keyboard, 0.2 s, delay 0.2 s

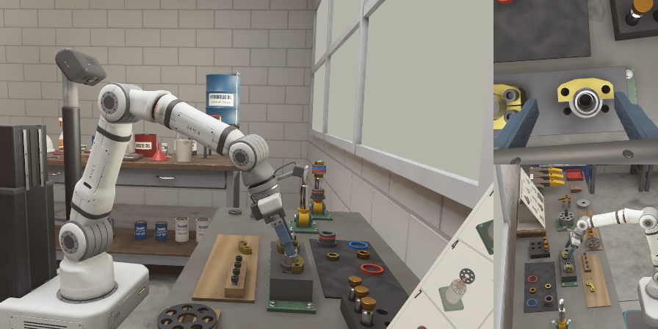R 100 283 832, 42 91 -2, -5 0 -100, 83. Base. Camera 397, 0 13 99, 100 -2 0

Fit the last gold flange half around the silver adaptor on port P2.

> a25 r6 w41 q3 z9
